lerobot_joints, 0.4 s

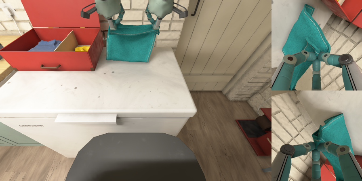R joints 125 18 -110 78 -109 78 98, 673 -83 214, 61 5 -79, -41 87 -26, 3, tips 0 -12 144, 7 5 143, -9 3 143. L joints 131 18 -120 80 -99 70 101, 667 93 215, 61 -5 -79, 41 87 26, 4, tips 0 10 143, 8 -5 142, -9 -6 143. Torso joints 217. Base. Head 0 48. Camera 105 0 400, 66 0 -75, 0 -100 0
{"right_j1.pos": 124.7, "right_j2.pos": 18.4, "right_j3.pos": -109.9, "right_j4.pos": 77.7, "right_j5.pos": -108.9, "right_j6.pos": 78.3, "right_j7.pos": 97.8, "right_grip.pos": 2, "right_thumb_x.pos": 0.0, "right_thumb_y.pos": -11.7, "right_thumb_z.pos": 143.9, "right_index_x.pos": 7.1, "right_index_y.pos": 4.8, "right_index_z.pos": 142.6, "right_middle_x.pos": -8.5, "right_middle_y.pos": 2.6, "right_middle_z.pos": 143.0, "left_j1.pos": 130.7, "left_j2.pos": 17.5, "left_j3.pos": -120.0, "left_j4.pos": 80.0, "left_j5.pos": -99.3, "left_j6.pos": 70.0, "left_j7.pos": 100.7, "left_grip.pos": 3, "left_thumb_x.pos": 0.0, "left_thumb_y.pos": 10.2, "left_thumb_z.pos": 143.0, "left_index_x.pos": 7.9, "left_index_y.pos": -4.9, "left_index_z.pos": 142.3, "left_middle_x.pos": -9.2, "left_middle_y.pos": -6.1, "left_middle_z.pos": 143.0, "t1.pos": 216.7, "forward.pos": 0.0, "left.pos": 0.0, "turn_left.pos": 0.0, "pan.pos": 0.0, "tilt.pos": 48.0}

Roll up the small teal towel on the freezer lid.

{"right_j1.pos": 124.2, "right_j2.pos": 21.0, "right_j3.pos": -110.5, "right_j4.pos": 88.0, "right_j5.pos": -111.4, "right_j6.pos": 78.5, "right_j7.pos": 105.4, "right_grip.pos": 10, "right_thumb_x.pos": 0.0, "right_thumb_y.pos": 7.8, "right_thumb_z.pos": 131.8, "right_index_x.pos": -16.1, "right_index_y.pos": -8.9, "right_index_z.pos": 124.3, "right_middle_x.pos": 16.4, "right_middle_y.pos": -9.7, "right_middle_z.pos": 123.7, "left_j1.pos": 130.9, "left_j2.pos": 20.7, "left_j3.pos": -120.7, "left_j4.pos": 90.5, "left_j5.pos": -102.0, "left_j6.pos": 69.0, "left_j7.pos": 108.4, "left_grip.pos": 8, "left_thumb_x.pos": 0.0, "left_thumb_y.pos": -7.7, "left_thumb_z.pos": 131.7, "left_index_x.pos": -14.7, "left_index_y.pos": 7.9, "left_index_z.pos": 124.4, "left_middle_x.pos": 14.7, "left_middle_y.pos": 7.8, "left_middle_z.pos": 124.7, "t1.pos": 216.7, "forward.pos": 0.0, "left.pos": 0.0, "turn_left.pos": 0.0, "pan.pos": 0.0, "tilt.pos": 48.0}
